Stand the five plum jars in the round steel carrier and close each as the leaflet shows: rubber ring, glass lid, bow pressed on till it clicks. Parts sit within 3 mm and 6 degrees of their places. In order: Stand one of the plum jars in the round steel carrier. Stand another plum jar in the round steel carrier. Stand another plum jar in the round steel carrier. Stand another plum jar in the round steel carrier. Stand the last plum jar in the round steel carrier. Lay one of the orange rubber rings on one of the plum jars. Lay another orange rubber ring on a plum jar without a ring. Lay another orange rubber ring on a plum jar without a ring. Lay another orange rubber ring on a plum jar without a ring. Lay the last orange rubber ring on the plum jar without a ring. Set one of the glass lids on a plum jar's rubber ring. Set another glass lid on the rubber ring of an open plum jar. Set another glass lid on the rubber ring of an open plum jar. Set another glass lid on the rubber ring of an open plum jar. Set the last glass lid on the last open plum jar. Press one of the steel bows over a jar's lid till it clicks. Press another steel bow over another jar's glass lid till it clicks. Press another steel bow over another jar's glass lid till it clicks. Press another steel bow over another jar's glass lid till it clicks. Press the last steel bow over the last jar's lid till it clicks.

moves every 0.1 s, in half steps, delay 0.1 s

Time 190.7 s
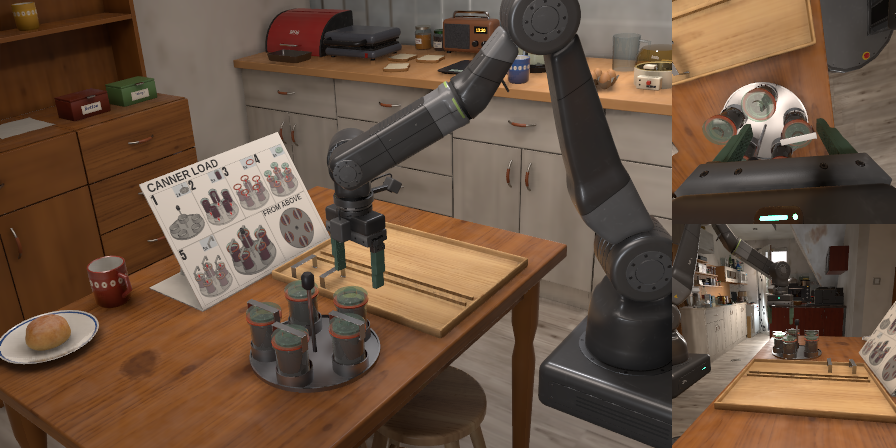C523 R494657544500600500563500422092e566543522

R514522593500558500500
R500524598500564500500
R489524595501564498500
R478522591501564498500
R470522589502566501500
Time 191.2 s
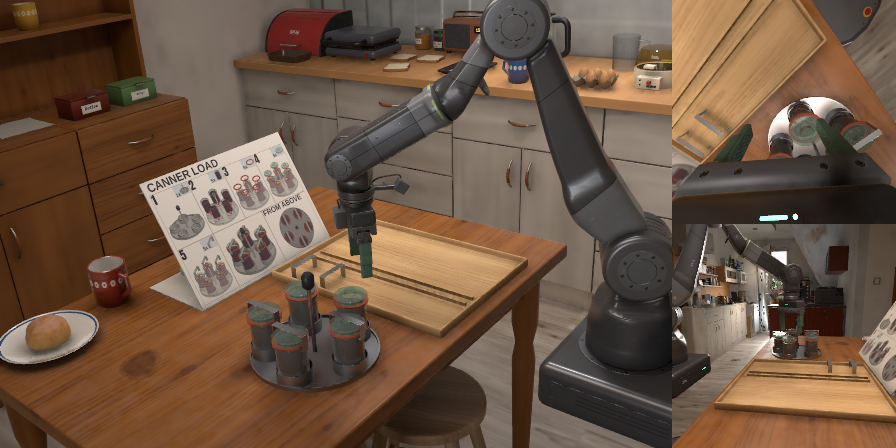C523 R494663568500600499514499401092e560547533

R467524590502566501500
R466524592502564501500
R466524598502564501500
R463526604502562501500
R466534597500550500500
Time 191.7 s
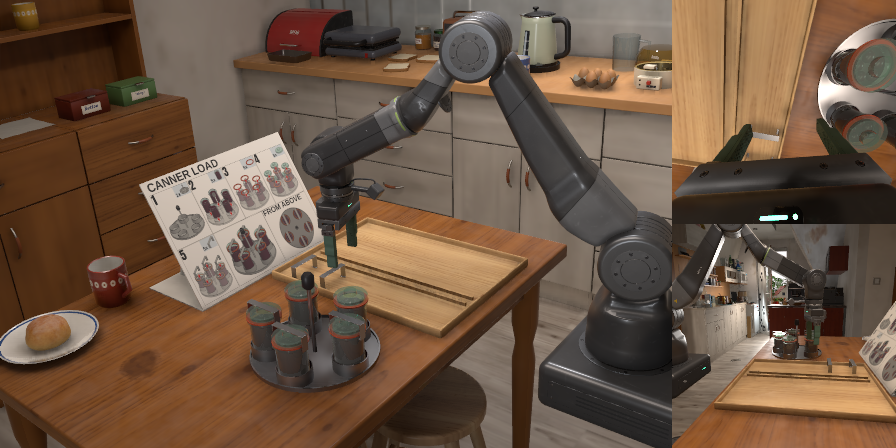C523 R485670594500600500455500411092e547558546

R471540581500536500500
R481538548502520501500
R494534519
R499520502
hold
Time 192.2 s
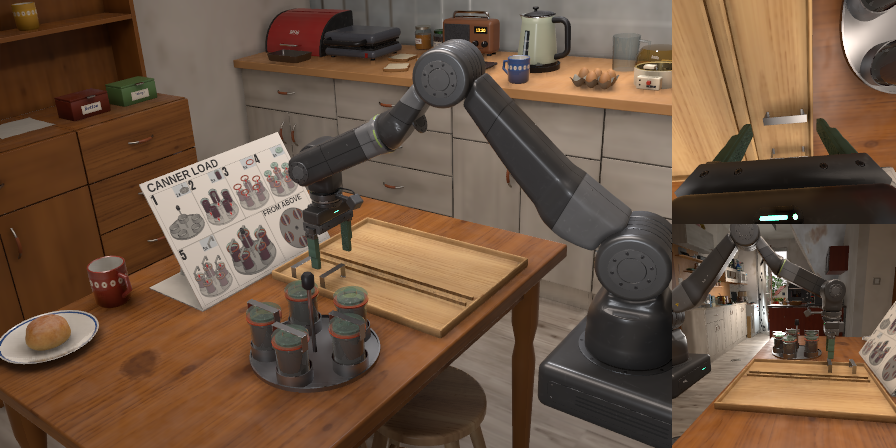C523 R479680609501600500435500424092e538570558

hold
hold
R503498499
hold
R503498497
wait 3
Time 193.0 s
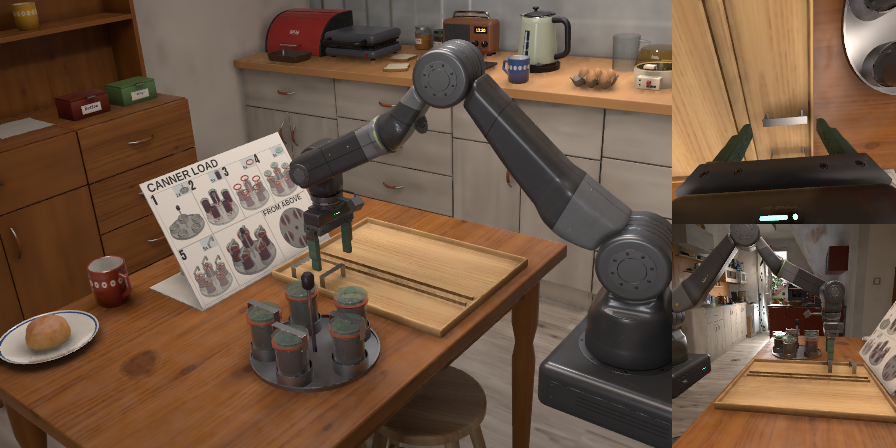C523 R479680608500600500436500424092e538570558

R500522500
R500542500
R500544500
R500528500499500502460
R501514498499500502460
R503504499500500500460
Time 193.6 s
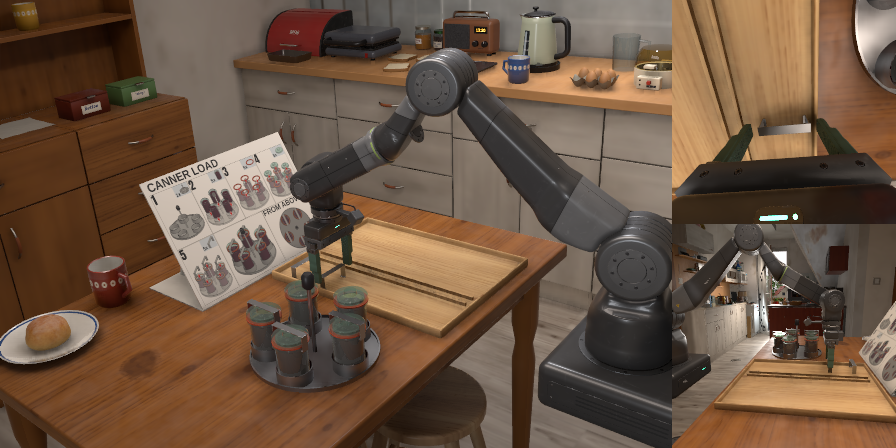C523 R479688608500600500436500424092e535574559

R503500499
hold
R500498500500500500460
R500498500500500500490
R503498499500500500490
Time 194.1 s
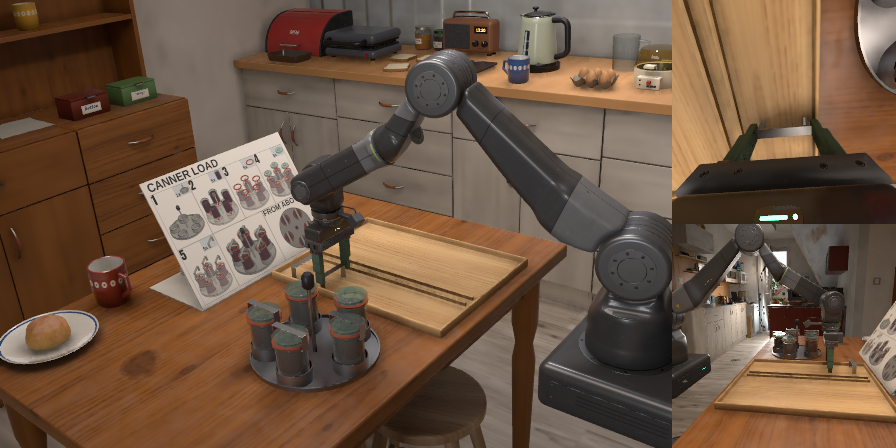C523 R479689608500600500436500423074e535575560

R503498499500500500490
hold
hold
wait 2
R502470496
R500440491500498500500
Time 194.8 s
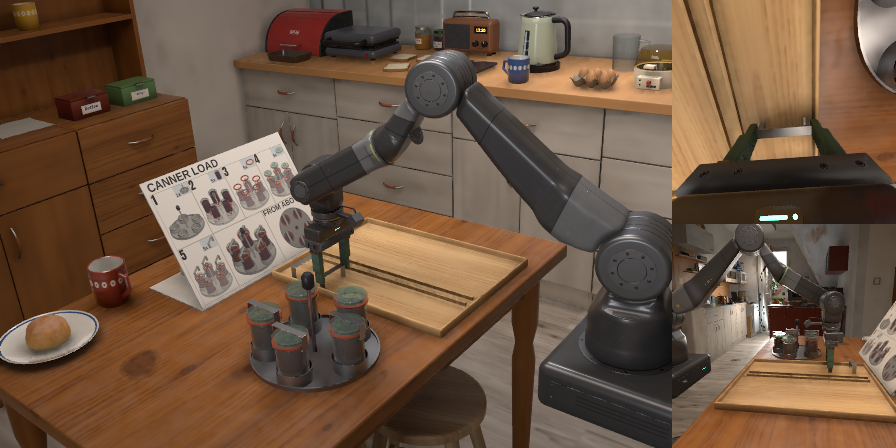C523 R479689608500600500436500423074e535575560

R492414473500486500500
R486412452500472500500
R483430440500454500500
R485454441500440500500
R485472445500434500500
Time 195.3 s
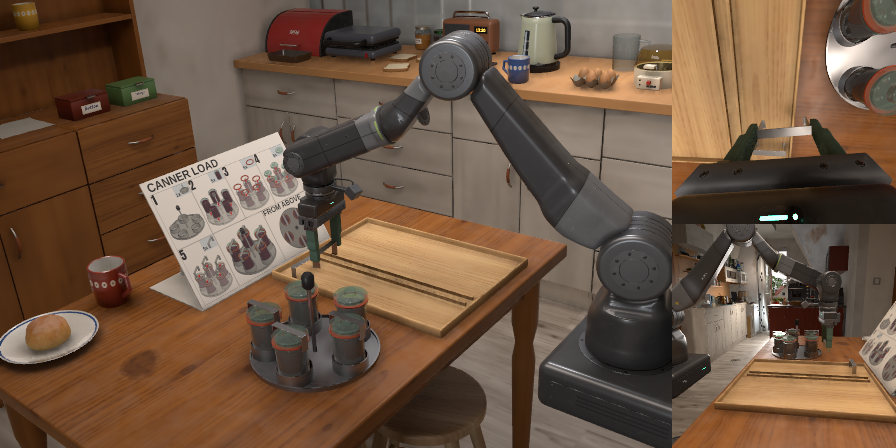C523 R476670599500600500452500412074e540565551

R484478447500434500500
R486482448498434499500
R487482451498432499500
R487482451499432502500
R485482450499434502500
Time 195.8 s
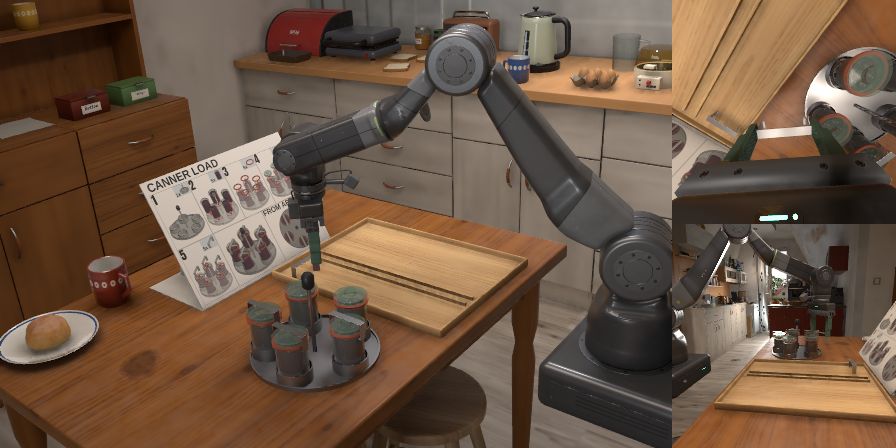C523 R472664585501600500512500401074e541562544

R485480445500434500500
R484480443500434500500
R483482440500440500500
R484488441500448500500
R490506458499468502500
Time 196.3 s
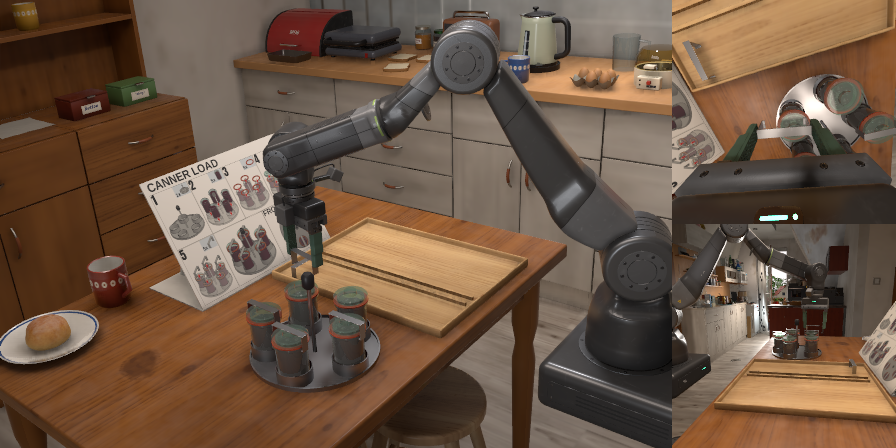C523 R467660571500600500567500425074e542559536

R496520479
R499518493
R501504498500500500500
hold
hold
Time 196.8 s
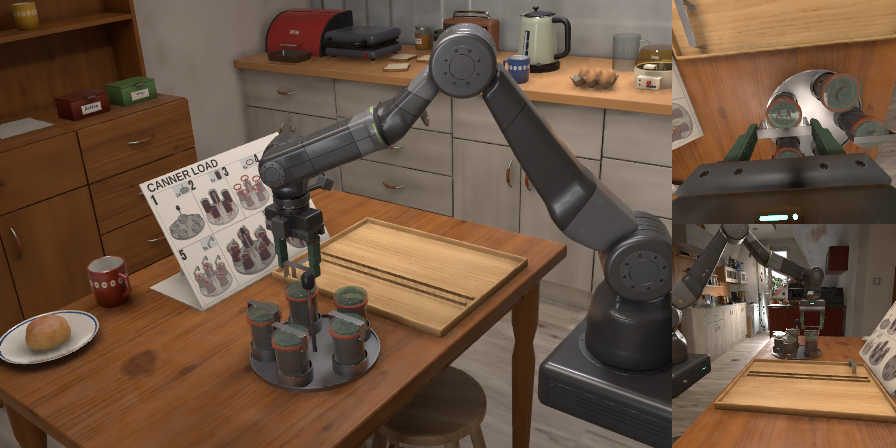C523 R465663565500600500577500436074e540560533

hold
hold
R502514501
R502528501
R504534502
R504530500
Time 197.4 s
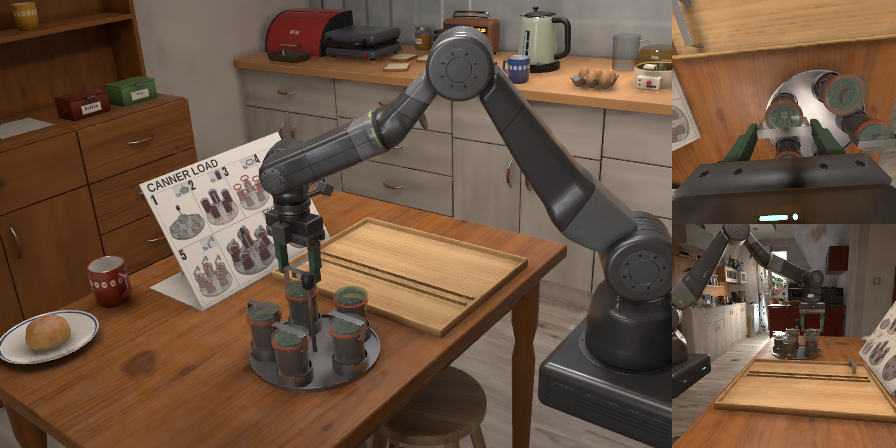C523 R465666565500600500577500436074e539561533

R503526499
R503520499
R502510501
hold
hold
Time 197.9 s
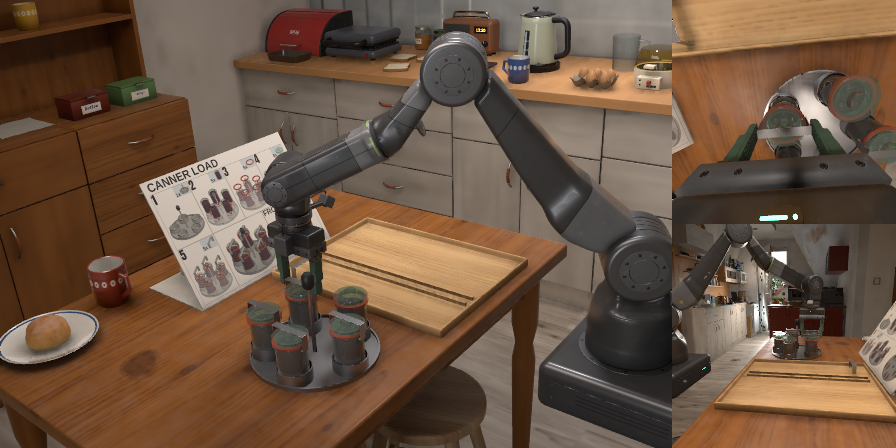C523 R465672565500600500577500436074e537563534

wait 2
R502510501
R502516501
R502518501
R502514501
R502508501
R502500501
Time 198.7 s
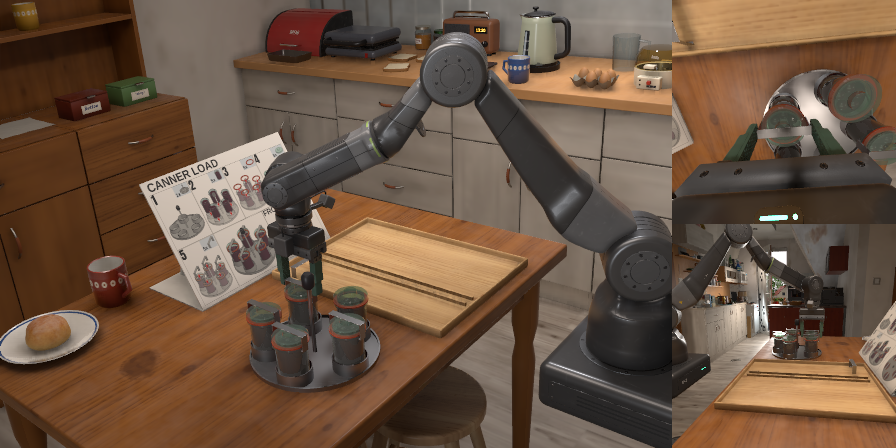C523 R465672565500600500577500436074e536563534

R502494501
R502488501
hold
R503490499
hold
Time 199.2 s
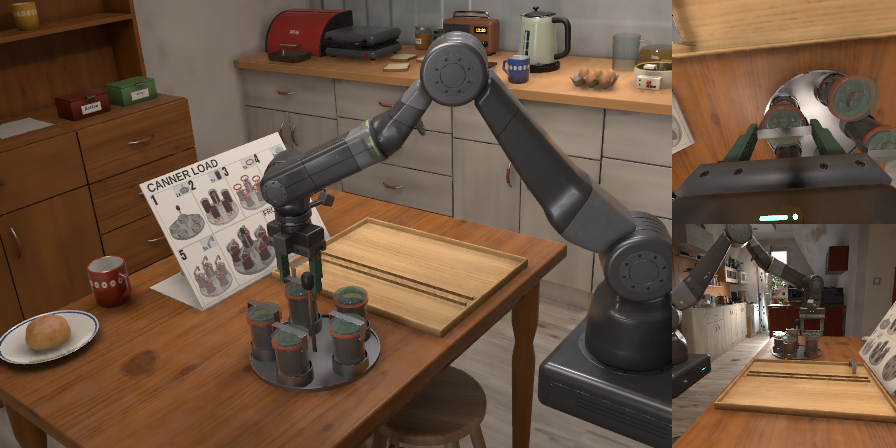C523 R465671565500600500577500436074e537563534

hold
hold
R502502501
R502508501500500500518
hold
hold
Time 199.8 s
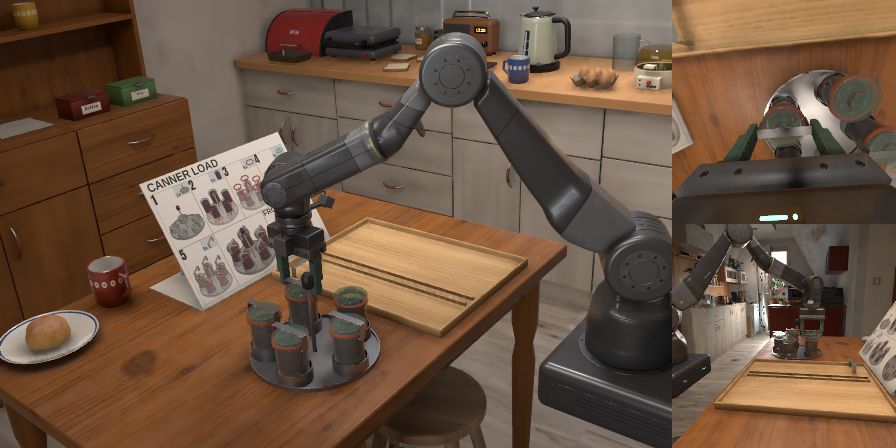C523 R465672565500600500577500436074e537563534

hold
hold
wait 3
R503472508
R503450519500504500500
R501454546500522500500
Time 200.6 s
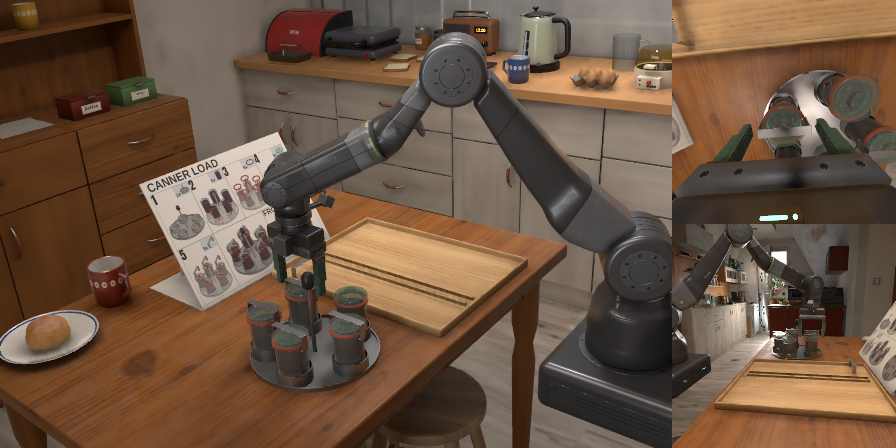C523 R465670565500600500577500436092e537563534

R498474574500544500500
R498492584500560500500
R500500579500566500500
R501504572500568500500
R501504568500568500500
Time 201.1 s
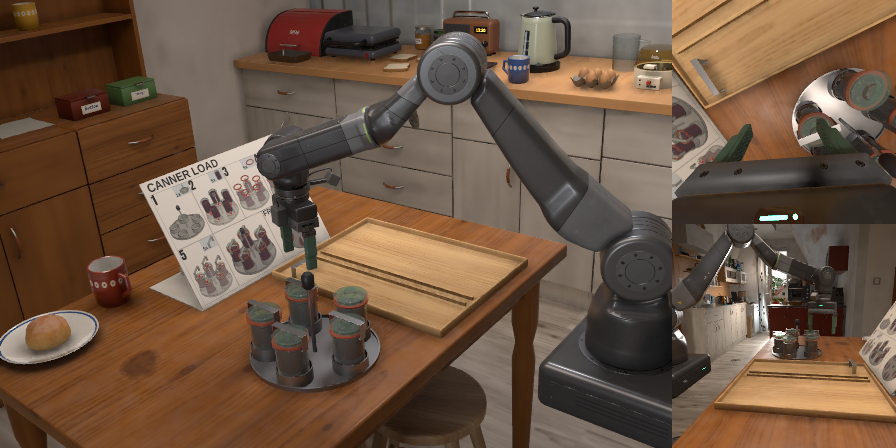C523 R464664583500600500545500411092e537565542

R500504565502568501500
R500504565502568501500
R499504567500568500500
R497504571500568500500
R498506575502568501500
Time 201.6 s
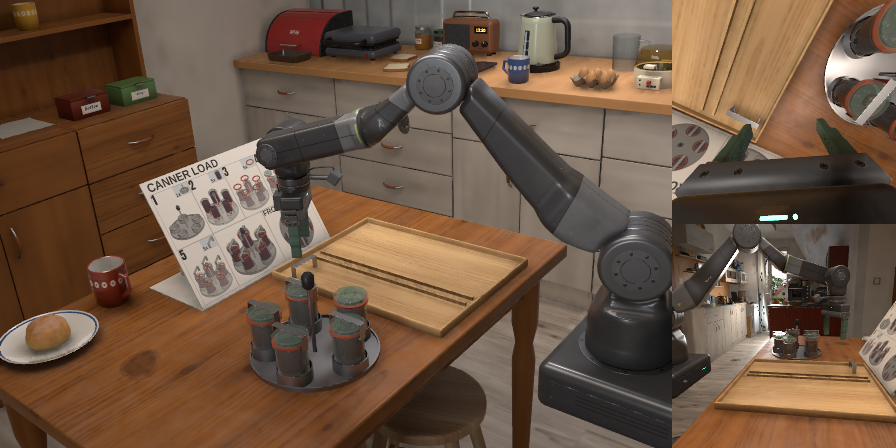C523 R464666601500600500483500402092e534572552

R499514578502564501500
R500536574500550500500
R500558564500532500500
R501560538500516500500
R503544514
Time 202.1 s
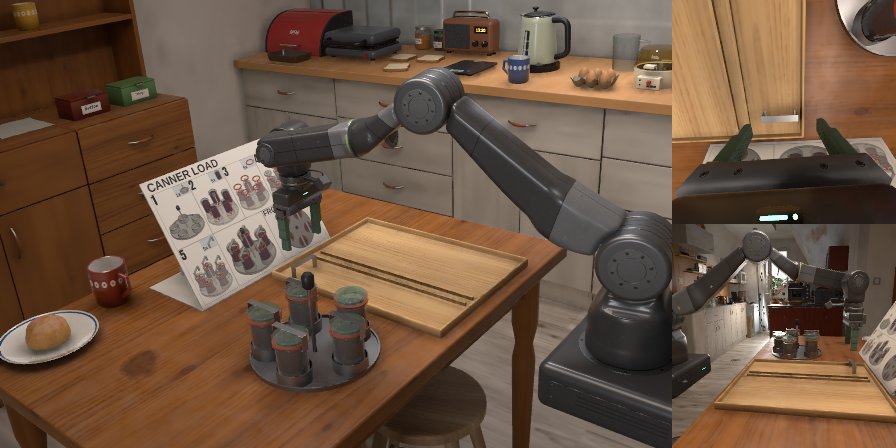C523 R463674620501600500437500422092e529584564

R502522501
hold
hold
hold
R501520498
R501542498
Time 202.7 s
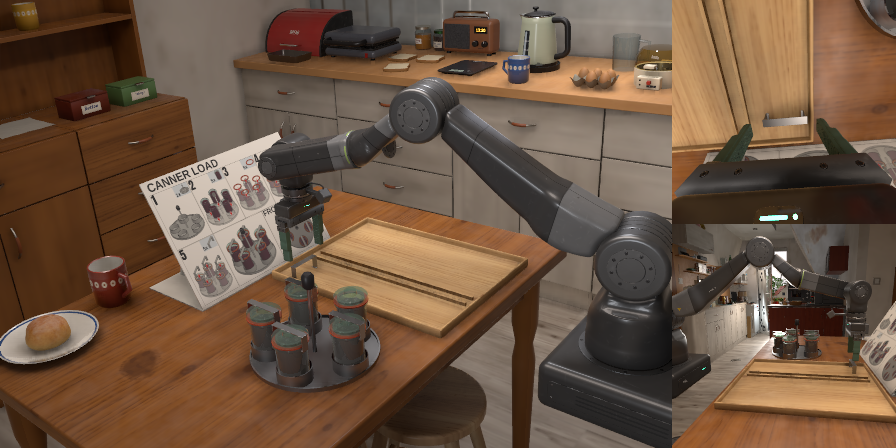C523 R463680622501600500436500424092e528587566

R501544498
R501528498502500501460
R501514498501500503460
R503506499499500502460
hold
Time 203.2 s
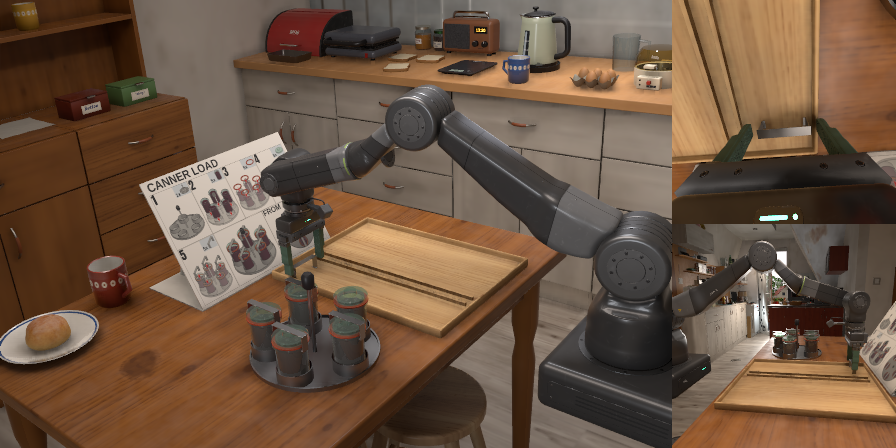C523 R463689622500600500436500423092e526591567

R502498501500500500460
R500498500500500500490
R501498498500500500490
R503498499500500500490
hold
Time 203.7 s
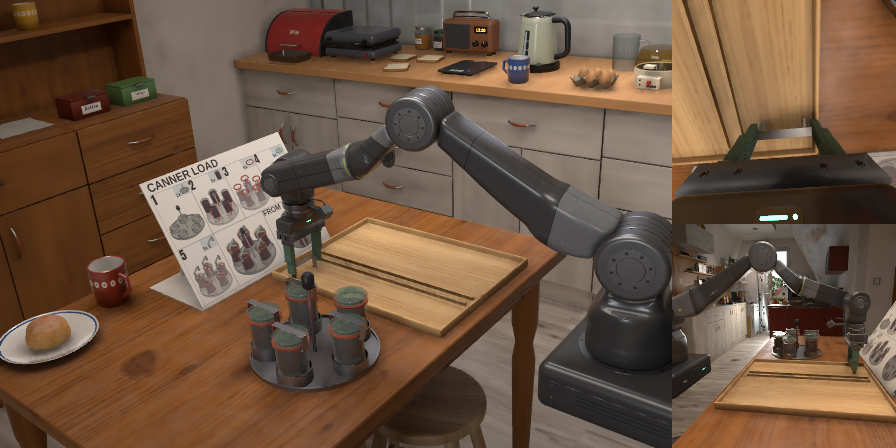C523 R463689622500600500436500424074e526591567

hold
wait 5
R502468496
R506438487500496500500
R519418456500482500500
R532422427500466500500
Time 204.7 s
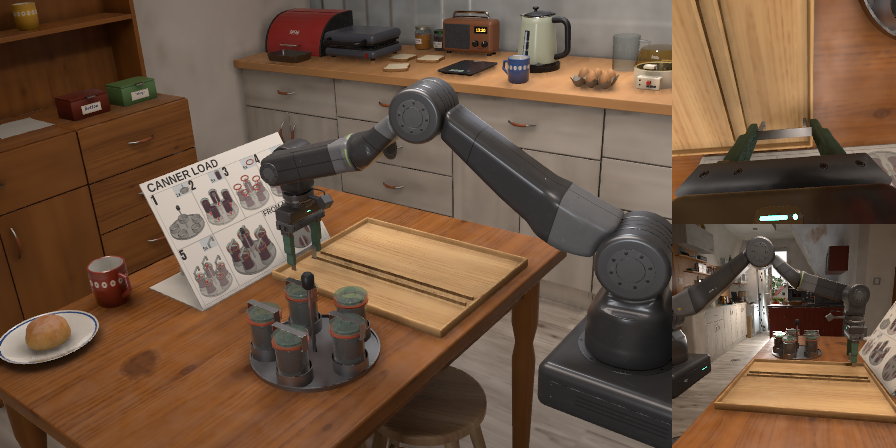C523 R463681620500600500438500422074e528587566

R538438408500450500500
R540462404500438500500
R538474409501432498500
R535476415501432498500
R534476419498432499500
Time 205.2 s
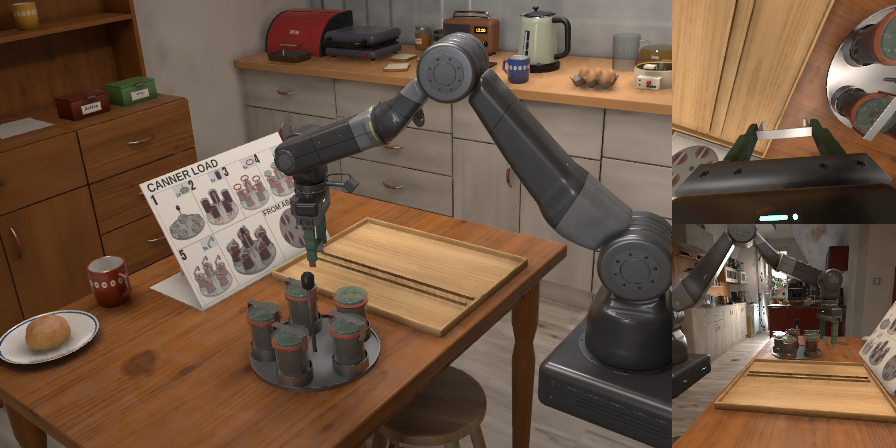C523 R473668596500600501485501401074e539566551

R535478421498432499500
R534478423500432500500
R534476419500432500500
R537474411498432499500
R540474408498434499500
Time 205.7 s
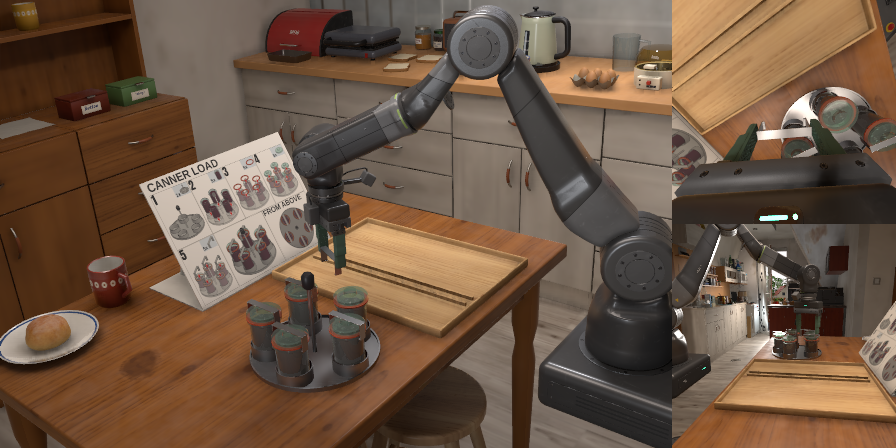C523 R481663575500600501547501412074e549555538

R539478412500444500500
R534486423500458500500
R523506449498478499500
R510522476498492499500
R503520493
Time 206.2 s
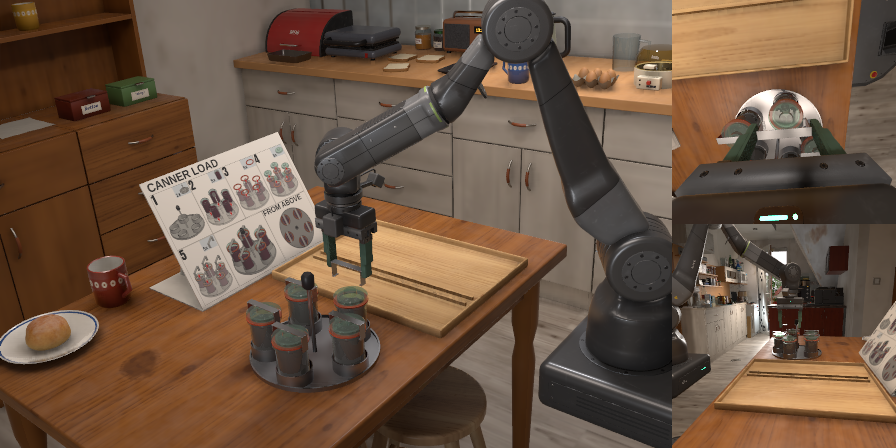C523 R489661556500600500577500436074e559547528

hold
hold
hold
R503512499
R503526499
R502534501
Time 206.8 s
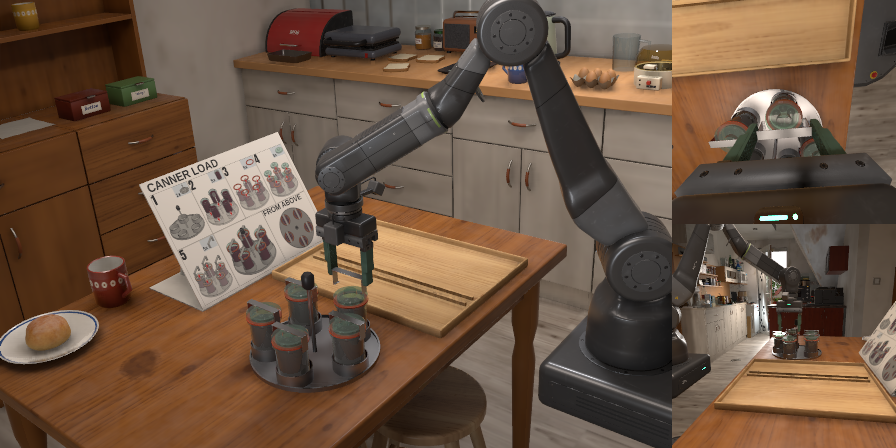C523 R489664555500600500577500436074e557548528

R502532501
R502526501
R502520501
hold
hold
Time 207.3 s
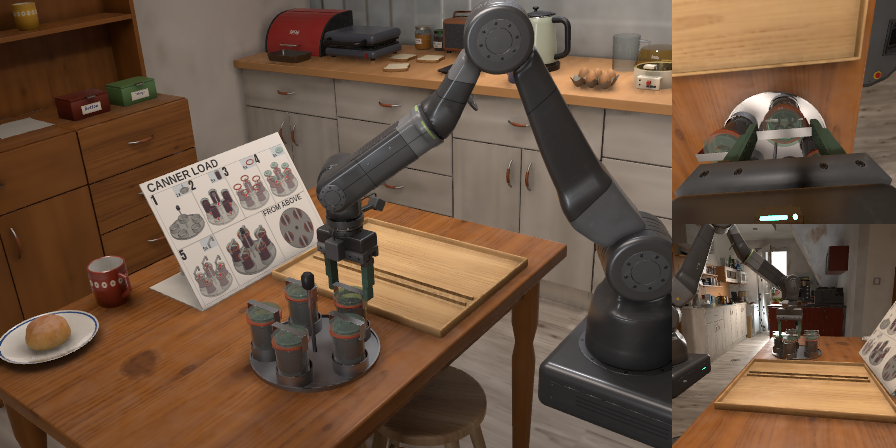C523 R489672555500600500577500436074e552551529

R503498499
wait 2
R503508499
R503514499
R504516500
hold
